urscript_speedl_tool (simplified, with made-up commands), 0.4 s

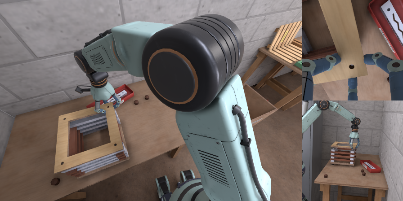R -205 486 333, -5 100 -5, 41 7 91, 43, tips 0 -31 146, 25 15 145, -25 15 145. Base. Head -13 53. Camera 681, 0 80 61, 100 0 0

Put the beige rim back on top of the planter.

speedl(in_tool([0.000, 0.002, 0.023, 0.00, 0.00, 0.00]), a=5)
rq_move(204)
set_thumb([0.000, 0.000, 0.000])
set_index([0.000, 0.000, 0.000])
set_middle([0.000, 0.000, 0.000])
set_base([0.000, 0.000, 0.000])
set_head([0.00, 0.00])
